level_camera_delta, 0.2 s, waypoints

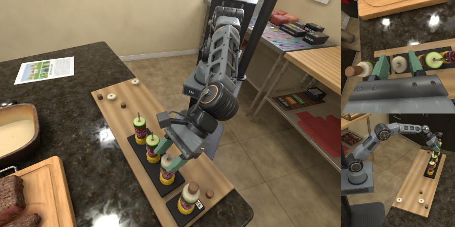R 10 385 199, -59 70 -40, -56 0 83, 48. Base. Camera 552, 4 74 68, 100 -5 0

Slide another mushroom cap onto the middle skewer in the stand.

R509491509 B500500500
